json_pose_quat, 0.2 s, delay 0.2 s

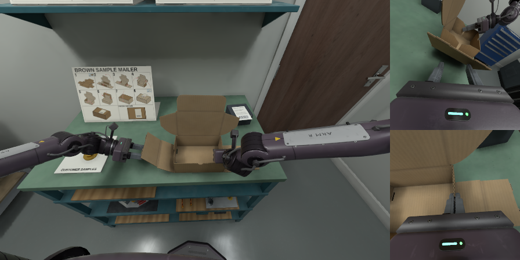R 518 -75 49, 69 13 -71, 15 -99 -4, 2. L 462 246 74, 17 -90 -41, -87 -33 36, 55. Base. Head 6 46. Camera 136 10 576, 69 7 -72, 10 -100 0
{"right": {"position": [0.518, -0.075, 0.049], "rotation": [0.047, -0.923, -0.059, -0.378], "gripper": 0.002}, "left": {"position": [0.462, 0.246, 0.074], "rotation": [0.424, 0.741, -0.392, 0.342], "gripper": 0.055}, "base": [0.000, 0.000, 0.000], "head": [0.099, 0.801]}

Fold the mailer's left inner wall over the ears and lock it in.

{"right": {"position": [0.517, -0.072, 0.049], "rotation": [0.028, -0.921, -0.068, -0.382], "gripper": 0.000}, "left": {"position": [0.466, 0.216, 0.080], "rotation": [0.488, 0.818, -0.189, 0.241]}}
